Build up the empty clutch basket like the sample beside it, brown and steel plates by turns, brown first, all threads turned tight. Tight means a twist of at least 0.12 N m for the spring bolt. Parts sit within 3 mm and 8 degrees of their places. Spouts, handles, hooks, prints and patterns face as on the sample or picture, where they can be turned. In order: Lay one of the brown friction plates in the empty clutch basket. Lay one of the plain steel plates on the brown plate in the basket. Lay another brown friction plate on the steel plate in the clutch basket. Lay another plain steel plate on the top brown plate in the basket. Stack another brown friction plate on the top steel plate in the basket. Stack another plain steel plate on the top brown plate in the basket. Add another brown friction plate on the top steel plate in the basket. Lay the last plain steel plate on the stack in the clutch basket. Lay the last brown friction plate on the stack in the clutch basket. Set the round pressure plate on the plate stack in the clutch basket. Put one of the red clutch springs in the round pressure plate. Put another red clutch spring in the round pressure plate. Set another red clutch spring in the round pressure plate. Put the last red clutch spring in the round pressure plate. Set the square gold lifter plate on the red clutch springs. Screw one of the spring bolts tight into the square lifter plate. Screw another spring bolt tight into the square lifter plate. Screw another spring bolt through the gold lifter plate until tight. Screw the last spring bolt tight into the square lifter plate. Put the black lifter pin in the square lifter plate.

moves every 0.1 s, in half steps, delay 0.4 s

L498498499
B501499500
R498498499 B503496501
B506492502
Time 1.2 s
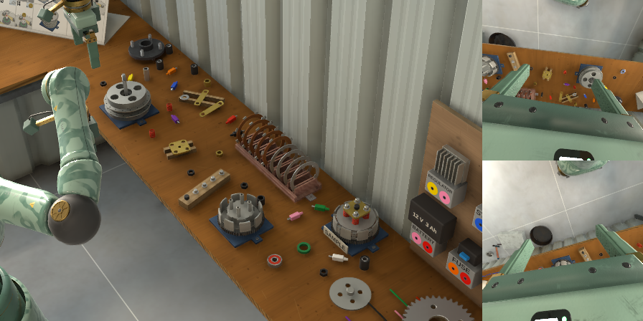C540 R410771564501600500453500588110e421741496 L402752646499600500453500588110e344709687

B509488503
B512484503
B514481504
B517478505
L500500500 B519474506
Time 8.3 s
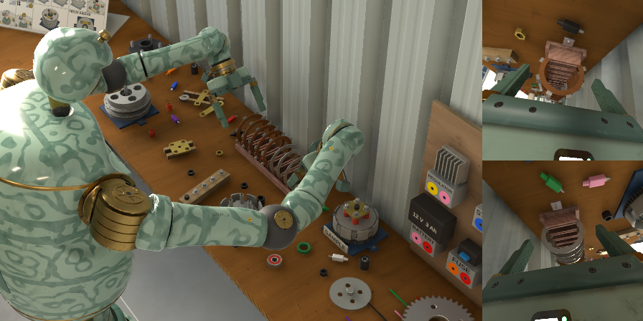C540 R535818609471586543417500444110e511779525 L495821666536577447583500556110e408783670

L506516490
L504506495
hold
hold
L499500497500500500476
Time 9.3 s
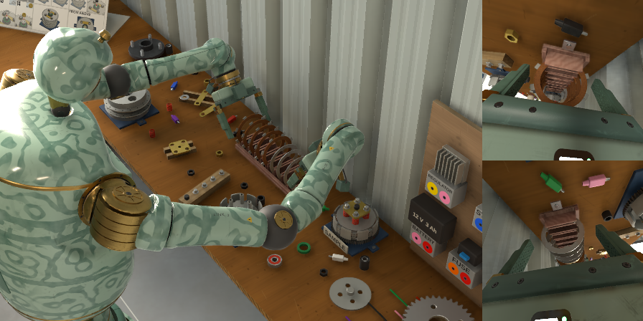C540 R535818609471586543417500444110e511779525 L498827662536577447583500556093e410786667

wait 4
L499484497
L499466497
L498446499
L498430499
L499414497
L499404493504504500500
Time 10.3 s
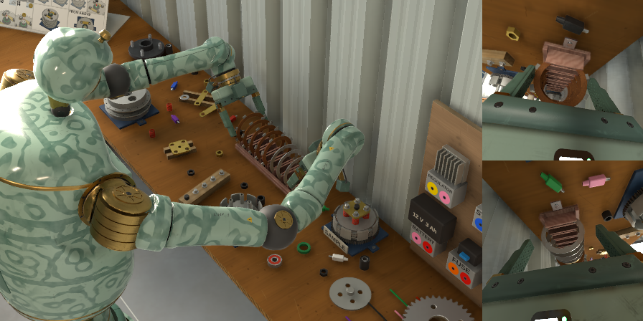C540 R535818609471586543417500444110e511779525 L498822662536577447583500556093e410784668

L496404479513512495500
L492416460524522488500
L491452436541536484500
L491486416553548481500
L490502407559554477500
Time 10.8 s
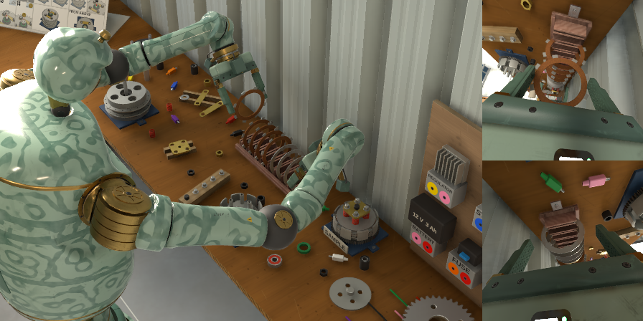C540 R535818609471586543417500444110e511779525 L497801660536578449585496553093e410775672

L490506407559554477500
L490508407559554477500
L493510406559554477500
L495514407557554476500
L495516407557554476500
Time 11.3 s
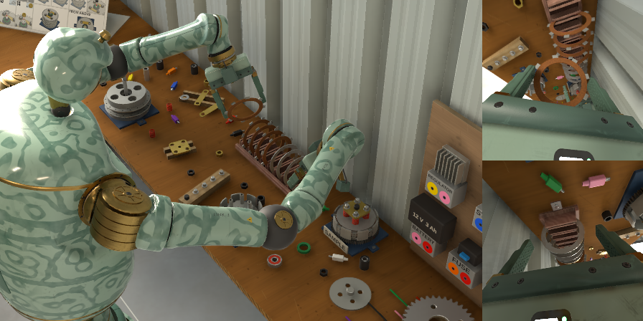C540 R535818609471586543417500444110e511779525 L495796637537591479592462496093e412774671

L495520407559552477500
L495526405559552477500
L495532405557552478500
L495536407555550477500
L496540414552546478500
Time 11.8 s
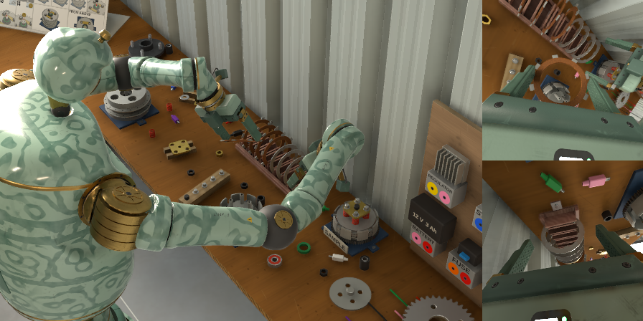C540 R535818609471586543417500444110e511779525 L494800614551586504568462437093e421778662

L496542425546540482500
L497538449531528489500
L498530473514514493500
L499516491505506498500
hold
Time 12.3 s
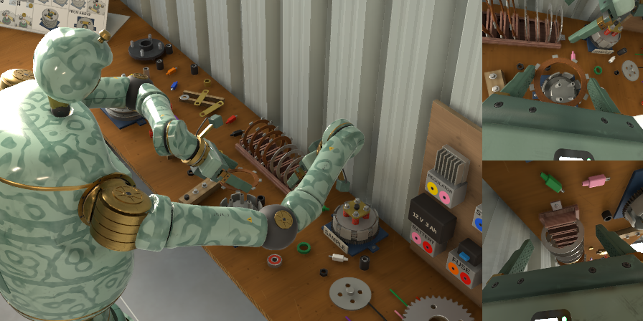C540 R535818609471586543417500444110e511779525 L493810590572567515526494404093e429784649

hold
R497506503 L500510500
R495514507 L500522500497498501500
R495522511498500499500 L500528500
R497528514 L500528500
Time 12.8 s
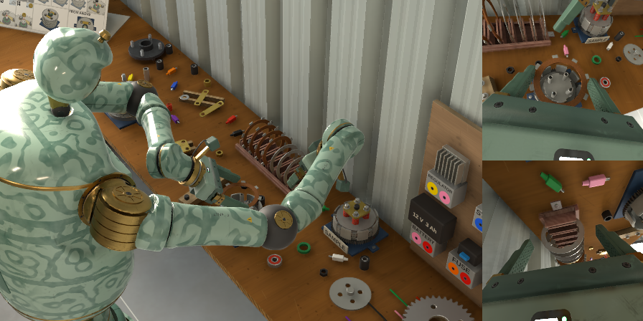C540 R535818609471586543417500444110e511779525 L493814586575564515519500402093e430785647

R495524511498500499500 L498524499
R495518507 L498518499
L498510499
R499502502
hold
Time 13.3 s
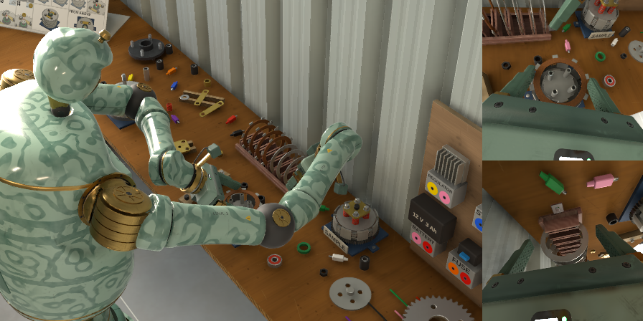C540 R534824612471586542417500444110e509781529 L493821586575565515520499402093e428788647

hold
R498500499500500500474 L500498500500500500518
hold
hold
hold
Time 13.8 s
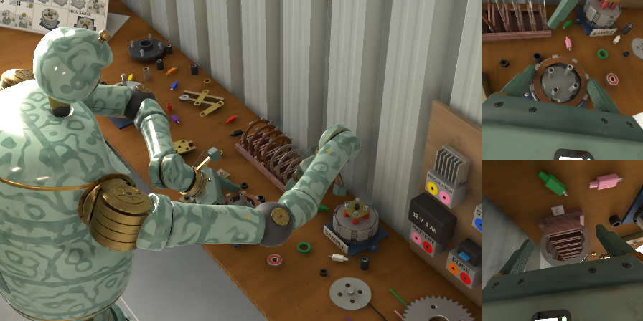C540 R534825613471586542417500444105e509781529 L493823586575565515520499402093e428788647

hold
hold
hold
R500498500501500498522
hold
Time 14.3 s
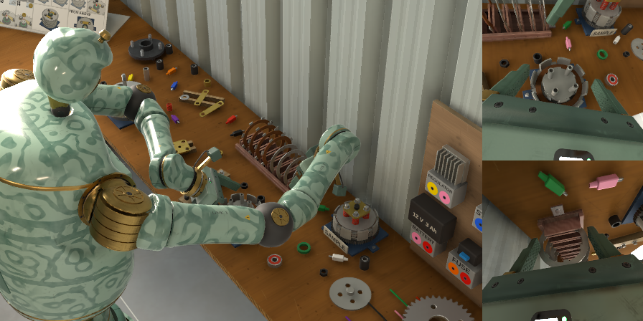C540 R534826613471586542417500444084e509781529 L493823586575565515520499402110e428788647

hold
hold
hold
hold
hold
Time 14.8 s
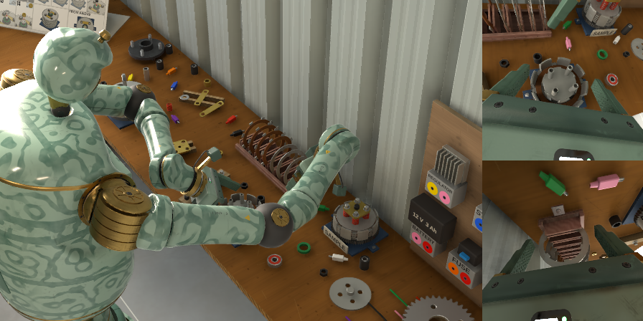C540 R534826613472586542417501444106e509781529 L493823586575565515520499402110e428788647

R499500502498500499500
R498500504496500498500
R498500506496500498500
R500502506497498497500
R500500504497498497500
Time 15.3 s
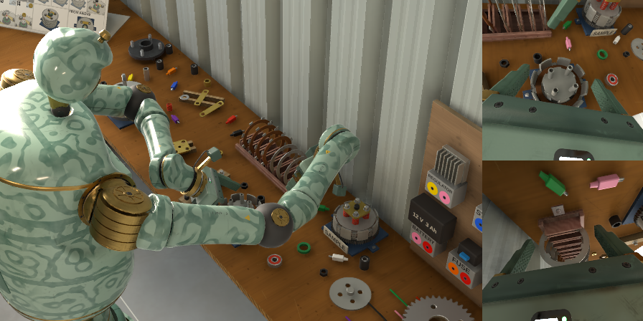C540 R534826613472587541417500444106e509781529 L493823586575565515520499402110e428788647

hold
hold
R498500499500500500478
hold
hold
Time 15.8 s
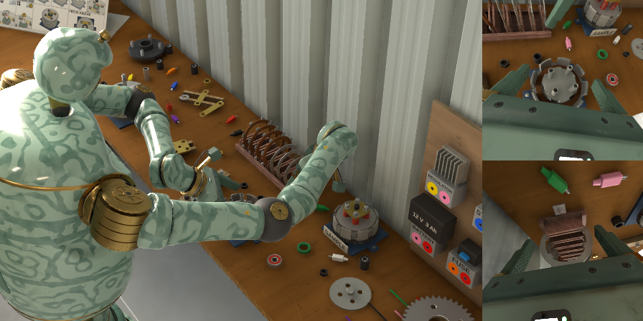C540 R534826614473588539418500443106e508780532 L493823586575565515520499402110e428788647

hold
R500500500500500500493
R500500500500500500504
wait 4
R500486500 L498484499
R500470500 L496466500
R498450499 L489440506495496502500
R498434499 L483426521486486507500
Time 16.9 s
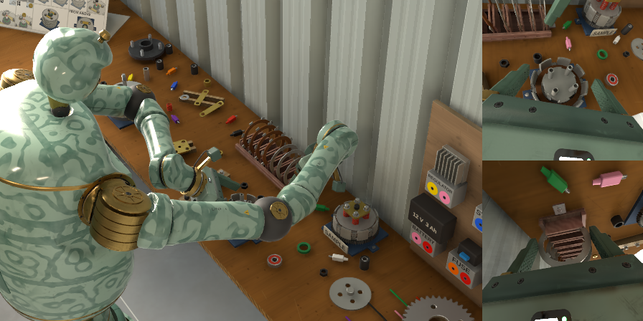C540 R534826614473588539418500443090e508780532 L493823586575565515520499402110e428788647

R498418499 L488448556466470514500
R496408498498500499500 L496480589449454520500
R490404494491500496500 L500496606441446523500
R479410487480500490500 L502500607438444525500
R456446469460502475500 L503500603438444525500
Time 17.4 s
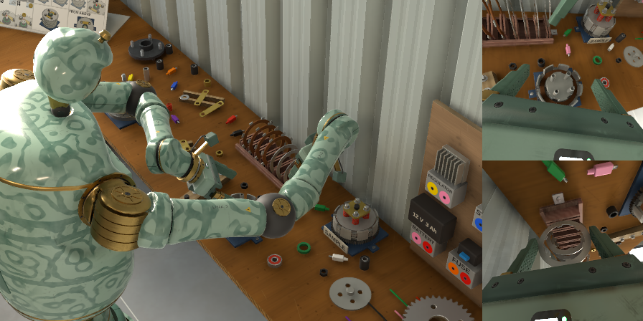C540 R534814614474588539418501443090e511773531 L490810590571569514527492404110e427785651

R435484454442502463500 L504500601440444525500
R425506446432502459500 L502500600440446525500e456496534
R423512445430502459500 L504500601441446523500e460498529
R423518445429502458500e468420569 L505502599441446523500e466496525
R423524445429502458500e449414587 L507504600441444523500
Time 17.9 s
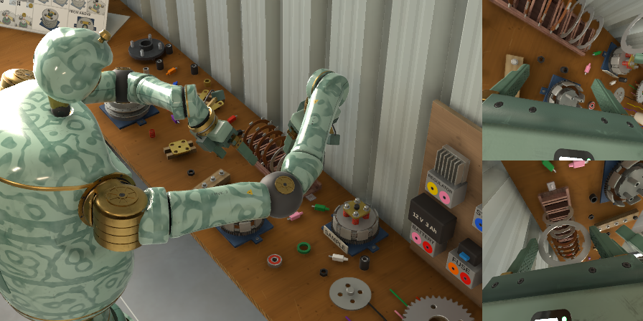C540 R525795608491599513417500444090e513757532 L491809620546589498577459452110e414784665

R428530445431504457500e434436598 L508510598439444523500
R430538448435504458500e423472605 L512516593441446523500
R436546455441502465500 L520530579443450522500
R445548465451502471500 L528540559450454521500
R463542479471502482500 L524542527469470513500
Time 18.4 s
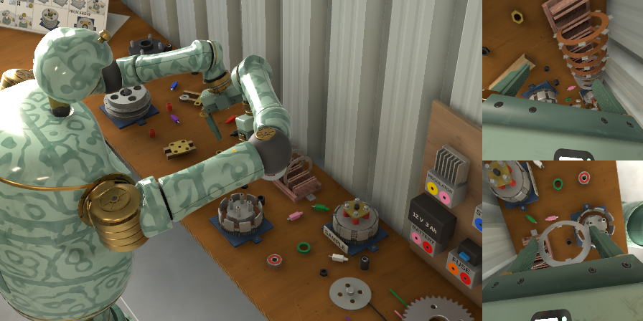C540 R505800593529583452415499448090e503738550 L493811648534588466594472521110e405783671

R483532489487500490500 L518532499487486505500
R493516495 L510518491
L502506494
R498500499
hold
